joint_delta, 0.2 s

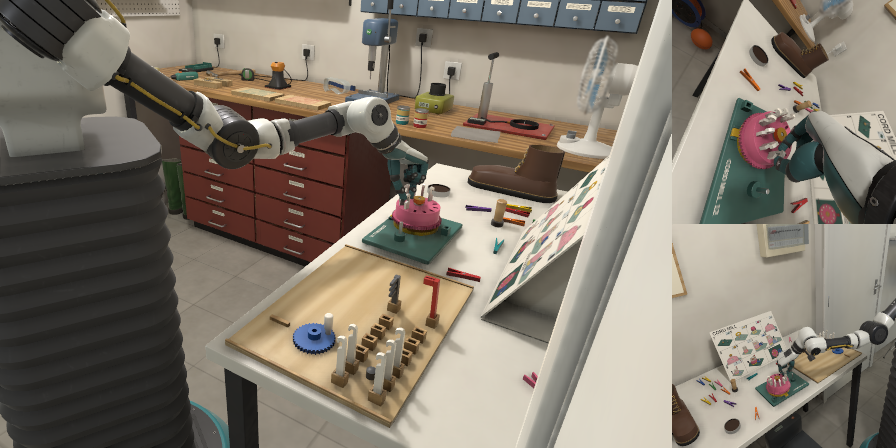R joints 44 -11 52 -23 -59 0, 678 -160 108, 4 -25 -97, 100 10 1, 1, tips 15 36 124, 16 59 125, 7 45 63, -11 42 56, -22 41 51. Torso joints 459. Base. Camera -8 -953 535, 47 76 -45, 86 -51 5

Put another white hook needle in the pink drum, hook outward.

R520481442406494647499t502513496i502488496m500499500r500500500l501499500 B500500500
